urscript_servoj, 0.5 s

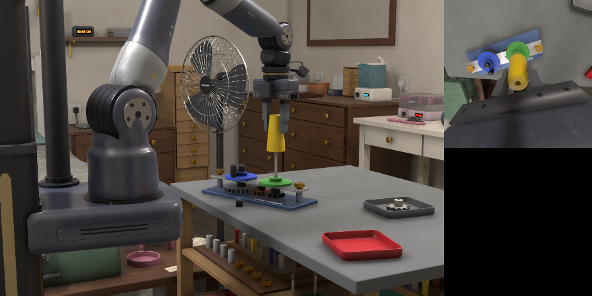R joints -24 30 86 0 63 -6, 471 179 190, 1 0 -100, 50 -87 1, 38. Torso joints 465. Base. Camera -139 -1289 389, 30 94 -16, 95 -30 -1
servoj([-0.4133, 0.5290, 1.5004, -0.0062, 1.1062, -0.1062])
rq_move(166)
set_torso([0.465])
set_base([0.000, 0.000, 0.0000])

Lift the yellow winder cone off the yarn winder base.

servoj([-0.3628, 0.4007, 1.5300, -0.0053, 1.2065, -0.1576])
rq_move(179)
